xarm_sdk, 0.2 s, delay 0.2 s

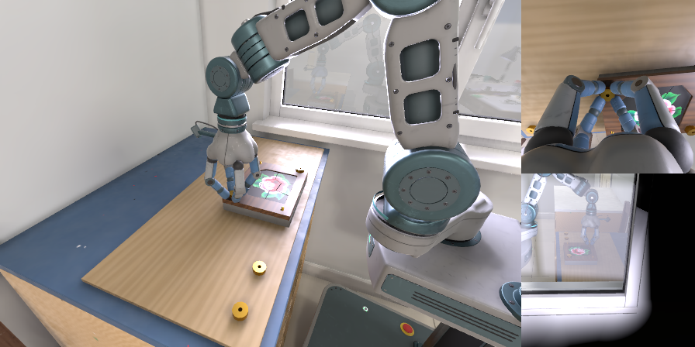R 492 161 61, 0 -1 -100, -66 -75 0, 20, tips 0 -20 157, 19 0 157, 0 19 157, -20 0 157. Base. Camera 216 545 393, 40 -76 -51, -87 -49 4
arm.set_servo_cartesian([492.0, 160.6, 60.8, 179.8, -0.3, -41.4])
arm.set_gripper_position(106)
arm.move_thumb(0.0, -19.9, 156.8)
arm.move_index(18.6, 0.0, 156.7)
arm.move_middle(0.0, 19.1, 156.7)
arm.move_ring(-20.4, 0.0, 157.0)
base.move(0.0, 0.0, 0.0)

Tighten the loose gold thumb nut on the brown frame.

arm.set_servo_cartesian([484.2, 171.1, 80.2, 183.0, -4.4, -34.0])
arm.set_gripper_position(190)
arm.move_thumb(0.0, -28.3, 156.8)
arm.move_index(28.8, 0.0, 157.2)
arm.move_middle(0.0, 28.7, 157.3)
arm.move_ring(-29.2, 0.0, 157.3)
